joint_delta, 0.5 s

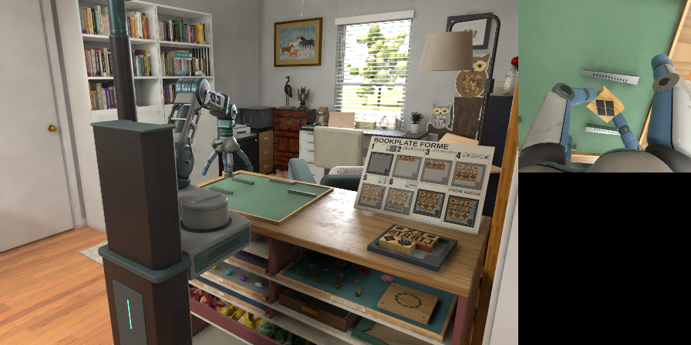R joints -82 65 30 86 -1 64 -35, 501 295 96, 0 1 -100, 61 79 1, 46, tips 0 -31 157, 105 0 151, 0 33 157, -105 0 152. Torso joints 592. Base. Camera -655 -725 500, 78 57 -26, 59 -81 -1

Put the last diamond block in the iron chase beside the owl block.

R542673381682503442394485t500505498i499500500m500491497r500500500
